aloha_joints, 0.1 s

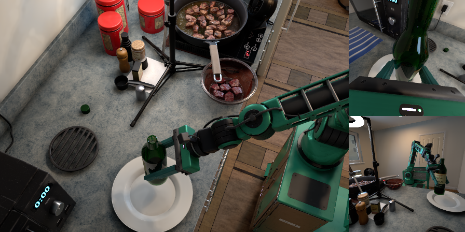R joints -91 12 -54 114 3 8 -167, 791 361 1067, 69 37 -62, 47 -89 0, 71. Camera 567 679 1992, 20 -47 -86, -92 -39 0
[-1.596, 0.201, -0.935, 1.985, 0.049, 0.142, -2.908, 0.56]

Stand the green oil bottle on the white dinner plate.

[-1.585, 0.210, -0.929, 1.977, 0.026, 0.140, -2.913, 0.47]
